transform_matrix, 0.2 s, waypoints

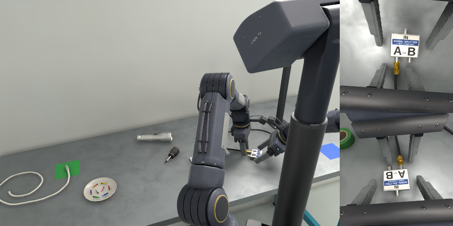R 553 113 23, -1 64 -77, 100 1 0, 84. L 565 174 19, 0 -18 -98, -100 1 0, 40. Camera -459 33 802, 78 37 -50, 40 -92 -6
right matrix: -0.004 1.000 -0.007 0.553 0.765 0.008 0.644 0.113 0.644 -0.002 -0.765 0.023; gripper: 0.084
left matrix: -0.008 -1.000 0.002 0.565 -0.984 0.008 -0.177 0.174 0.177 -0.003 -0.984 0.019; gripper: 0.040

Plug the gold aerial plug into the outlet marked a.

right matrix: -0.005 1.000 -0.006 0.553 0.765 0.008 0.644 0.101 0.644 -0.002 -0.765 0.047
left matrix: -0.008 -1.000 0.003 0.565 -0.984 0.008 -0.177 0.177 0.177 -0.004 -0.984 0.046
